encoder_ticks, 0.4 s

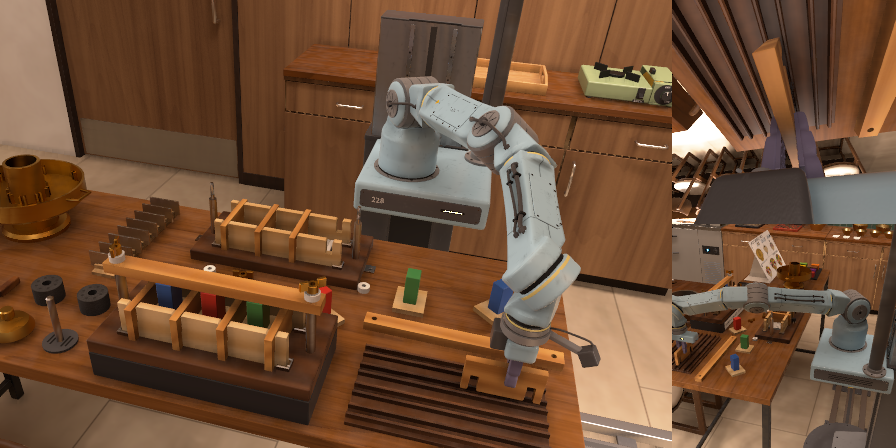R joints -33 76 -42 39 17 88 70, 727 258 67, 0 0 -100, -100 -1 0, 11. Torso joints 589. Base. Camera 1417 124 704, -84 -19 -51, -24 97 5
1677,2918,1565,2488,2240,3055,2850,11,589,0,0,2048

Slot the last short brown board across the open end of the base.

1631,2793,1520,2651,2232,3068,2665,0,589,0,0,2048
